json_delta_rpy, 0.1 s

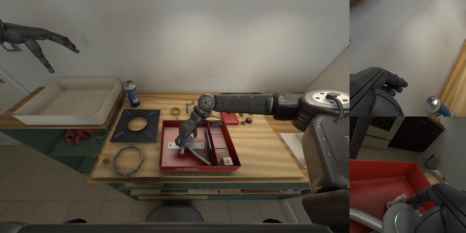R 412 -58 85, -4 -3 -100, -50 86 -1, 77, tips 13 -5 104, 20 84 105, 5 84 105, -8 34 55, -18 32 50. L 522 361 407, 26 -16 -95, -81 50 -31, 81, tips 13 10 103, 18 -89 104, 3 -90 105, -11 -90 102, -24 -88 86. Base. Head 0 48. Camera 133 1 565, 67 0 -74, 0 -100 0

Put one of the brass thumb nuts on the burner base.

{"right": {"position": {"x": 1.0, "y": -1.0, "z": 8.2}, "rotation": {"roll": -0.1, "pitch": 0.1, "yaw": -0.5}, "grip": 0.67, "thumb": {"thumb_x": 0.1, "thumb_y": 3.8, "thumb_z": 0.1}, "index": {"index_x": 0.0, "index_y": -3.7, "index_z": 0.1}, "middle": {"middle_x": 0.0, "middle_y": -3.5, "middle_z": 0.0}}}
